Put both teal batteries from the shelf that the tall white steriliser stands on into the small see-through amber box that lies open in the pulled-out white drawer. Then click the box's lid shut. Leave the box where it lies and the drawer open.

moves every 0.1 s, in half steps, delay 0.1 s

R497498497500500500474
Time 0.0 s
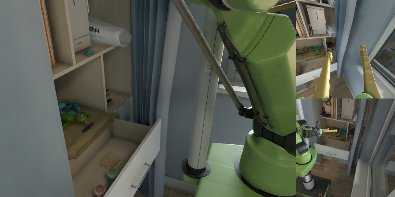C528 R600528472445529578571466562096e525498327

R496508498500494494500
R487526507502486484500
R480544514502476476500
R473556518502470470500
R468566525505462465500
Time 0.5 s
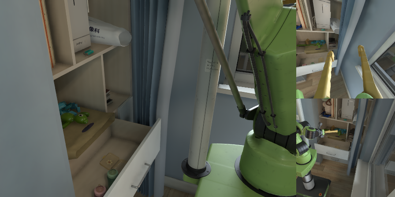C528 R596535475439535571557457570080e533494326

R464574532508456459500
R459580539510454458500
R455584543511450456500
R452586545514448457500
R449588551517448459500
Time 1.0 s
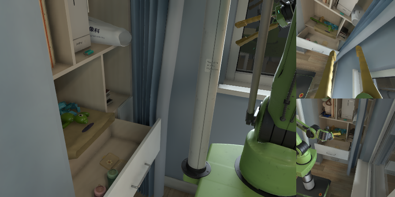C528 R584559487430556545499436577070e568475336

R445586552517450462500
R442584552519450465500
R439584552519452468500
R435584551519452471500
R428580546521454472500
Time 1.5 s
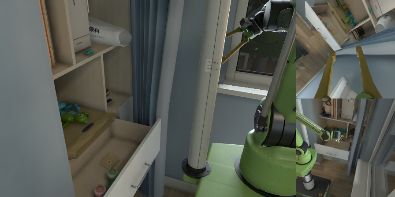C528 R570581500433569527452432556070e586467358

R425580543522454474500
R420578538525454477500
R417576535523454478500
R410570527526454478500
R405564522527454479500
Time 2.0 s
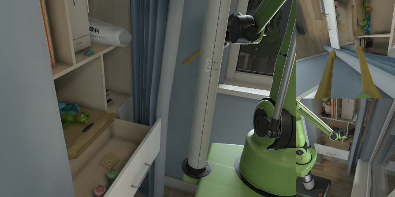C528 R548603511441579515422439514070e592465389

R398552520529452481500
R392538523530452482500
R388520524530452485500
R385500524529456487500
R385480530527460488500
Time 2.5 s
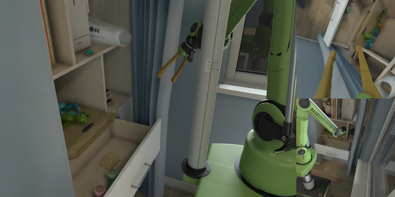C528 R517614517449585514419458459070e582468409

R386464534526462489500
R390454533521466491500
R392448531519470493500
R393442527519472493500
R395438526517474495500
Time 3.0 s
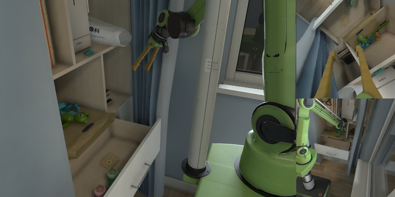C528 R490604525453587515432474431070e575470411

R395438523516474496500
R396438521517476498500
R396438519517478498500
R393440516516480499500
R399448516514480500500
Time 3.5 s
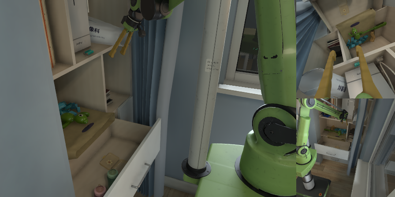C528 R462588530454587517449489415070e567472414

R408454513513482502500
R418462509511486500500
R428472508510488502500
R442478506507492502500
R453484503506494503500
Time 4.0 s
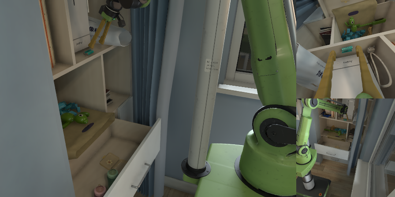C528 R440579533452586519461498408070e558475418

R466490502504494502500
hold
R499498499501500501500
hold
hold
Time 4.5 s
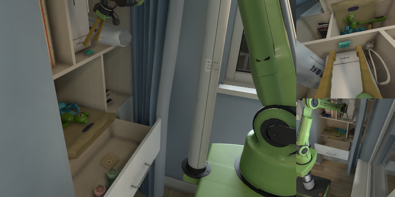C528 R434577534451585519464500407070e555477419

R500498497
hold
R500496494
hold
R499498496
hold
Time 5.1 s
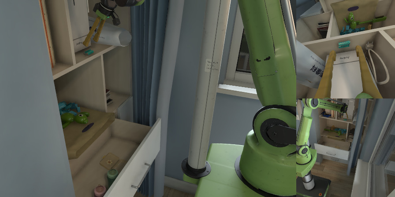C528 R434577534451585519464500407070e556476419

hold
hold
R497504497
R496508498
R496510501
R496510501
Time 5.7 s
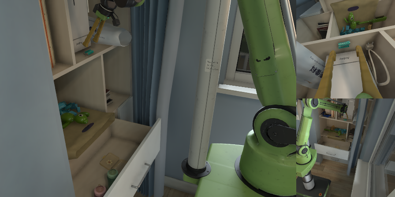C528 R434578534451585519464500407070e555477420

R494510500
R494510500
R496510498
R497510500
R497510500
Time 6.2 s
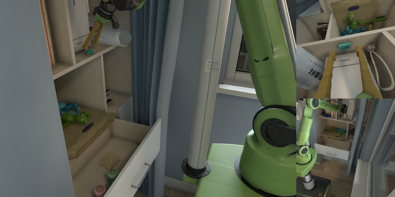C528 R433581534451585519464500407070e554478421

R494510500500498500500
R494510500
R497508500
R497508500
R496510498
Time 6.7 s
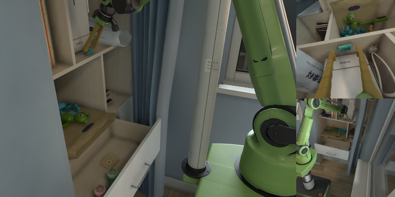C528 R432584535450585519465500406070e552479423

R494510500
R494510500
R497508500
R499508499
R500508497
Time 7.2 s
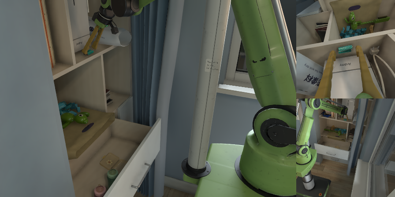C528 R432586536450585519465500406070e551480424

R500510497
R497510497499500499500
R497508497
R499508499
R500508497
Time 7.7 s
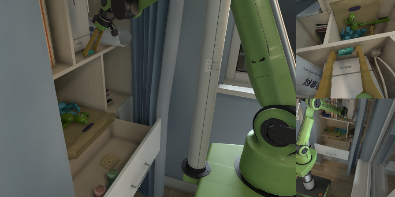C528 R431589536451585518465500406070e550480425

R500498497
hold
hold
hold
hold
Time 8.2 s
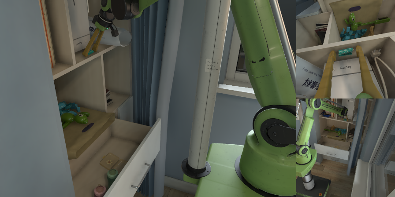C528 R432589536451585518465500406070e550480425

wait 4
R497496497501500501492
R496496498501500501472
hold
hold
hold
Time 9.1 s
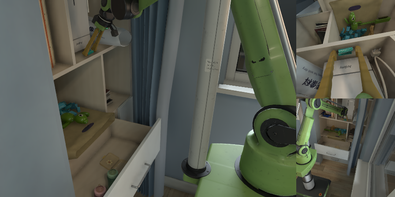C528 R431589536450585519465500406057e550480425

hold
hold
hold
hold
R500496497500500500504
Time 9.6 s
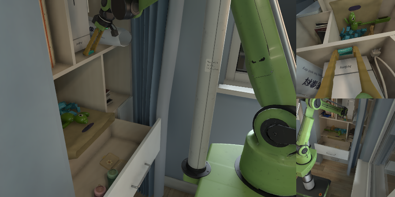C528 R431589536450585519465500406049e551480425

R504482496
R514466492
R537468481501502501500
R563480471
R583496460501502504500
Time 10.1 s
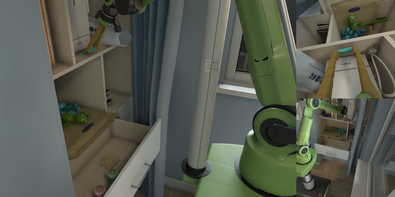C528 R437584534450584519464500407049e554478421

R589514454
R576548455500502497500
R558578459497502491500
R532598467493502487500
R515606472492502486500
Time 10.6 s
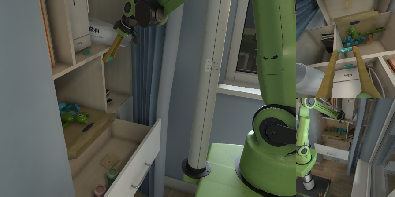C528 R457598522451585520462500407049e564472414

R506610475493502484500
R505610473495502486500
R505610473495502486500
R505610476493502487500
R505610476493502487500
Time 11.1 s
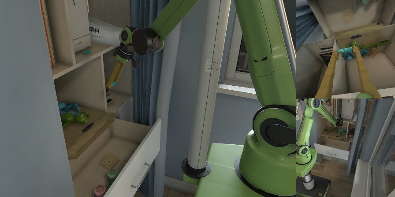C528 R459628516462591516461500408049e551480426

R506610475495500486500
R506608475495500486500
R506608475493502487500
R505608476492502486500
R505610476492502483500
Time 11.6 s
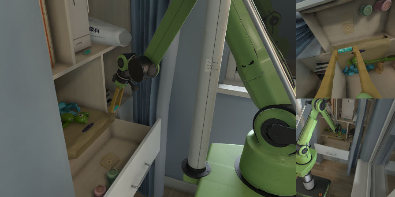C528 R461655511471595513459500409049e539491436

R505608476492502483500
R506608478492500483500
R506610478491500481500
R506610478491500479500
R506608478491500479500
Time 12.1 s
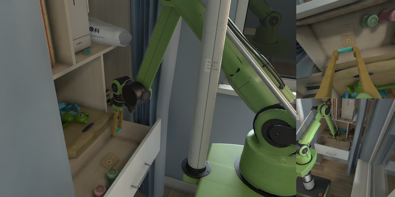C528 R463688505488599506459500409049e520515450

R506610478489502477500
R506608480489502477500
R503606483491500479500
R503598489493500487500
R502588493
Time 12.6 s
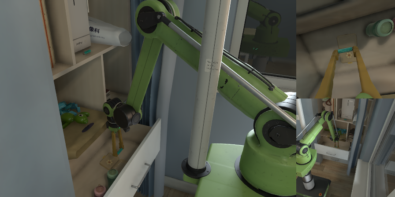C528 R464718500506600498458500409049e506541457

R502570496
R500552497
R499528499
hold
hold
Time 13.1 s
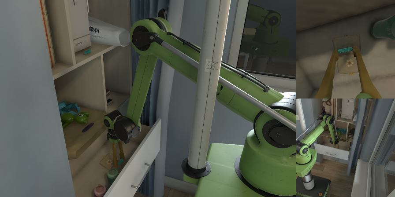C528 R464730500506600497458500409049e503552460

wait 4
R499498501
hold
hold
hold
R499502496
R497506494501502499500
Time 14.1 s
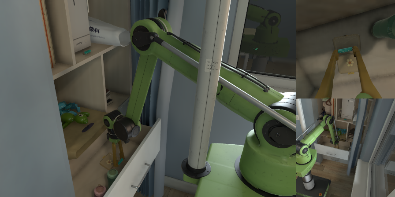C528 R464730500506600497458500409049e503552460

R499508493500506497500
R499508493499506499500
R499508493500504500500
R499508493500504500500
R499510496
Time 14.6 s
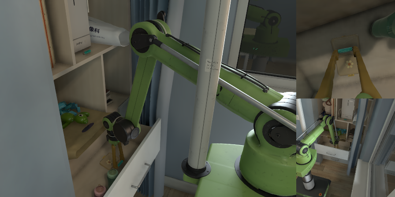C528 R464732499506600497455500411049e502554460

R500510497
R500510497
R499508499
R499510499
R499510499
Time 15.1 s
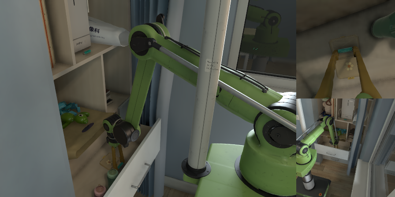C528 R464735498506600497454500411049e501557460

R499510499
R500508500
R500498500
hold
hold
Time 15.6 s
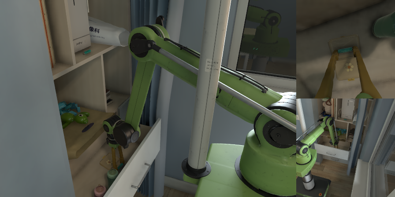C528 R464736498507600497454500411049e501558460

hold
hold
R500498497
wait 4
R499500499500500500510
R499500499500500500505
hold
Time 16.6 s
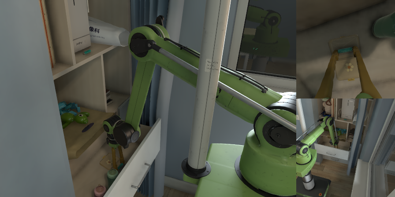C528 R464736498506600497454500411049e501558460

hold
R500494500
R501476499
R500454497
R499434499
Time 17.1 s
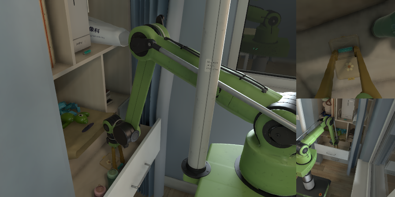C528 R464733498506600496454500411054e502553459

R497418503501500501516
R497404508505500509500
R495394513509500516500
R494392517511500520500
R494390520511498520500
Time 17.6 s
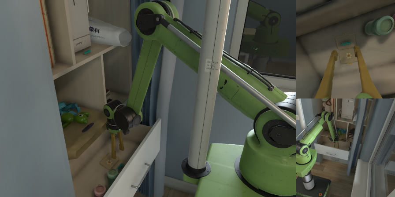C528 R463712500501600500454500411061e508535455

R495390521511498520500
R494390520511498520500
R492390521511500517500
R492390521511500517500
R492390521509498516500
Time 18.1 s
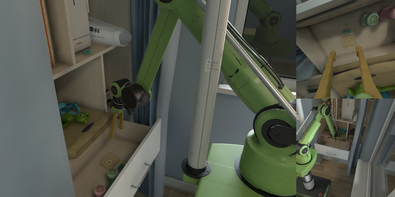C528 R462682506483598508455500411070e523510447

R494390522508498514500
R492390521507498516500
R492390521508498514500
R494390522507498513500
R492390521505498511500
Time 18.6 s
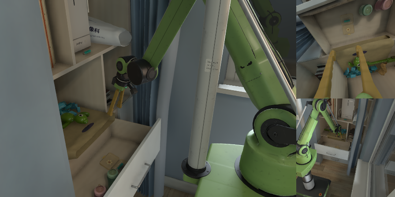C528 R460650512470594515456500410070e542488433

R492392521505498511500
R492390521505498511500
R492390524508498512500
R492390524508498512500
R492390521505498511500
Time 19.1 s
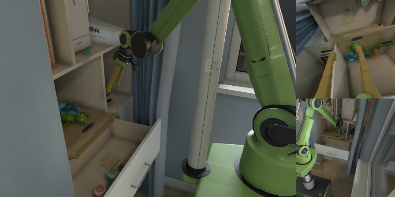C528 R459624518461591518458500409070e553479424

R492390521505498511500
R489390524507498513500
R484390524507496513500
R470398529505496511500
R450412534
